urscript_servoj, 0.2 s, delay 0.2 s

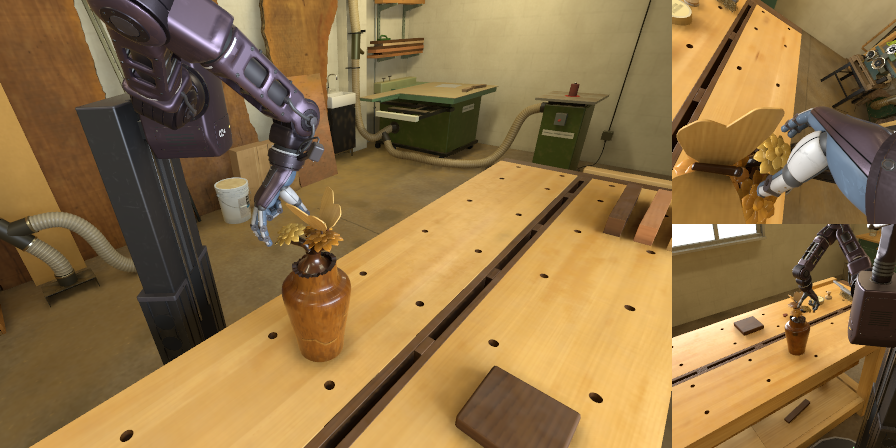R joints -30 127 6 132 105 -68 -154, 305 -312 293, 29 5 -96, -88 -37 -29, 72, tips 12 -3 105, 20 81 106, 5 82 106, -9 34 53, -19 34 49. Torso joints 931. Camera 413 -886 607, -3 88 -47, 100 1 -4
servoj([-0.5244, 2.2136, 0.1092, 2.3014, 1.8407, -1.1919, -2.6862])
rq_move(27)
set_thumb([0.012, -0.003, 0.105])
set_index([0.020, 0.081, 0.106])
set_middle([0.005, 0.082, 0.106])
set_ring([-0.009, 0.034, 0.053])
set_little([-0.019, 0.034, 0.049])
set_torso([0.931])

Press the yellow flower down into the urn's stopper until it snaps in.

servoj([-0.4632, 2.2009, 0.0695, 2.2915, 1.9511, -1.2027, -2.5740])
rq_move(25)
set_index([0.020, 0.082, 0.106])
set_ring([-0.009, 0.034, 0.055])
set_little([-0.018, 0.033, 0.049])
set_torso([0.930])
